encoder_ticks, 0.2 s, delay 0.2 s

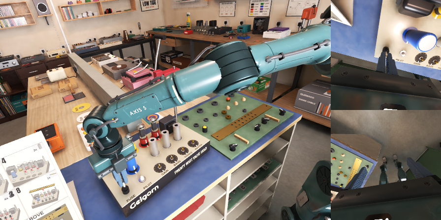R joints 102 12 -85 79 -80 99 -112, 481 -10 324, 0 0 -100, 0 -100 0, 110. L joints 87 127 -127 37 124 -69 -45, -176 765 109, 0 0 -100, 79 -62 0, 5. Torso joints 501. Base. Camera -475 520 542, 82 24 -52, 21 -97 -12
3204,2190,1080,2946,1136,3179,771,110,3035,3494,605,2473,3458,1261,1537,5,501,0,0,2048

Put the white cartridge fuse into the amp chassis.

3204,2190,1080,2946,1136,3179,771,110,3049,3491,594,2464,3455,1263,1540,0,501,0,0,2048
